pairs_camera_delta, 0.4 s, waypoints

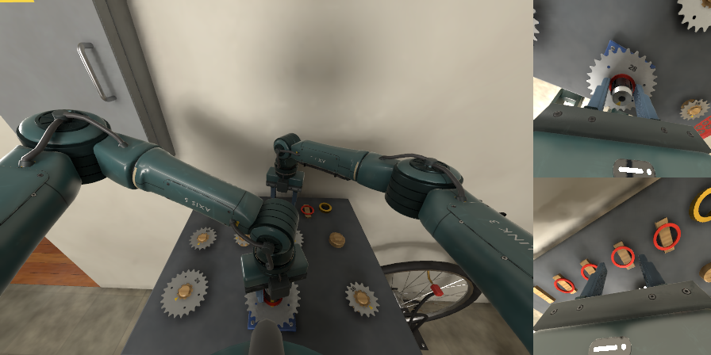R 58 83 632, 0 81 58, 96 17 -23, 57. L 13 239 387, 0 82 58, 97 -13 19, 43. Base. Head 0 35. Camera 479, 0 -81 -58

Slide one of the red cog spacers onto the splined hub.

R: position x=+0 y=-1 z=+1 rotation rx=+0.2 ry=-0.1 rz=+0.0 | L: position x=+0 y=+0 z=+0 rotation rx=-0.5 ry=+0.0 rz=+0.0 grip=+40 | base forward=+0 left=+0 turn_left=+0.0 | head pan=-0.1 tilt=+0.0
